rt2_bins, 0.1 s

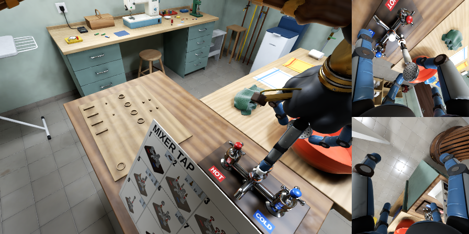R 558 -415 323, 0 0 -100, 0 100 0, 195, tips 0 -110 179, 109 0 179, 0 109 179, -109 0 179. L 829 150 275, 37 9 -92, -25 97 -1, 51, tips 0 35 179, 129 0 171, 0 -36 179, -115 0 177. Base. Camera 439 43 569, 32 62 -71, 91 -41 4

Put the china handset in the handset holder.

0 128 128 128 128 128 128 0 128 128 128 128 128 128 128 128 128 128 128 128 128 128 128 128 128 128 165 128 133 128 132 128 125 128 123 128 119 128 122 128 128 128
